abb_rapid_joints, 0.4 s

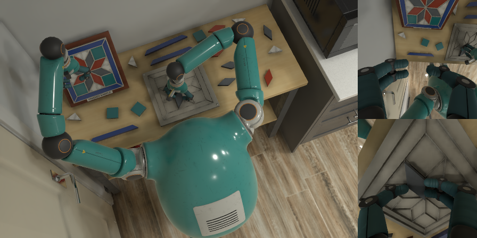R joints 127 50 -80 127 100 -83 59, 355 -32 27, -2 0 -100, 71 71 -1, 28, tips 0 -25 130, 12 20 131, -12 20 130. L joints 30 144 27 80 -38 112 -66, 395 330 368, 0 0 -100, 0 -100 0, 32, tips 0 25 129, 12 -24 131, -12 -24 131. Torso joints 326. Base. Camera -371 125 1649, 36 -7 -93, -34 -94 -6
T_ROB_R: MoveAbsJ [126.6,50.4,-80.0,127.2,99.9,-82.6,59.0], vmax, fine, tool0;
T_ROB_R: g_MoveTo 28.0;
T_ROB_R: Set_thumb [0.0,-25.0,130.0];
T_ROB_R: Set_index [11.5,20.1,130.6];
T_ROB_R: Set_middle [-11.5,20.1,130.5];
T_ROB_L: MoveAbsJ [30.0,144.3,27.4,80.3,-37.8,111.8,-65.7], vmax, fine, tool0;
T_ROB_L: g_MoveTo 32.2;
T_ROB_L: Set_thumb [0.0,25.3,129.4];
T_ROB_L: Set_index [11.5,-24.0,130.7];
T_ROB_L: Set_middle [-11.5,-24.0,130.7];
Set_torso [325.9];
Set_base [0.0,0.0,0.0];

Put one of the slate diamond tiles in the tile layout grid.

T_ROB_R: MoveAbsJ [126.1,50.2,-80.3,127.3,99.1,-82.3,59.2], vmax, fine, tool0;
T_ROB_R: g_MoveTo 13.3;
T_ROB_R: Set_thumb [0.0,-21.9,128.7];
T_ROB_R: Set_index [11.5,16.8,129.4];
T_ROB_R: Set_middle [-11.5,18.0,130.0];
T_ROB_L: g_MoveTo 32.0;
T_ROB_L: Set_thumb [0.0,25.3,129.6];
T_ROB_L: Set_index [11.5,-23.9,130.8];
T_ROB_L: Set_middle [-11.5,-23.9,130.8];
